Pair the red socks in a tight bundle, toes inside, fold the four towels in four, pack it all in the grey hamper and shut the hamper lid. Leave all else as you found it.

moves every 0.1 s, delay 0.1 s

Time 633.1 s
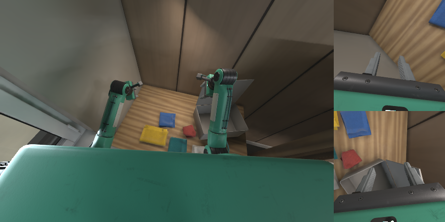C558 R551632370482590540511461591066e559644277 L444652384510582556520554418042e415645272 E503558

R458530482497502498500e478507475
R458532483497501498500e479506475
R459533483497501498500e483505476
R459534482497502498500e496505480
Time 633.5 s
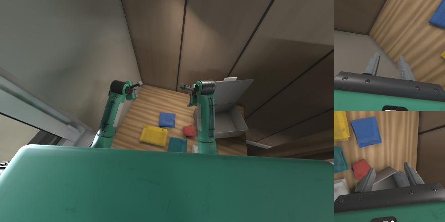C558 R533645364486592537512465593066e549647267 L444652384510582556520554418042e415645272 E503558

R461535481497502498500e499505482
R462535481497502498500e495504483
R462534481497502499500e499503488
R463533480497502499500e499502489
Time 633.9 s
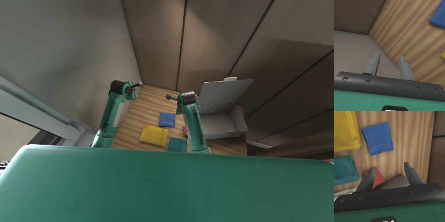C558 R516660357490594533514469594066e547649258 L444652384510582556520554418042e415645273 E503558

R466532479497501498500e495501488
R466530477498501498500e499501492
R466529475498501498500e499501493
R466529473498501498500e499501495
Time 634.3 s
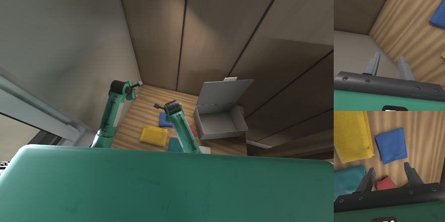C558 R501674348493595529515472595066e546650253 L444652384510582556520554418042e415645273 E503558

R466529472497502498500e498500497
R468529472497502498500e500500501
R470528473498501498500e499499503
R473526475498501498500e499499505
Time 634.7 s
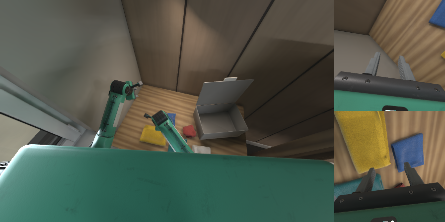C558 R487686337498597526517475595066e546650252 L444652384510582556520554418042e415645273 E503558

R478524477498501498500e499499507
R482523480497501498500e496499505
R485522482e497499504
R487520484499500499500e500499506
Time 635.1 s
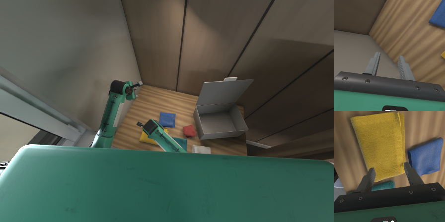C558 R477697328502597523518477596066e545650253 L444652384510582556520554418042e415645273 E503558

R490519485e500499505
R491518487499500500500e501499507
R493516489499500500500e502498509
R496514491499500500500e501499507
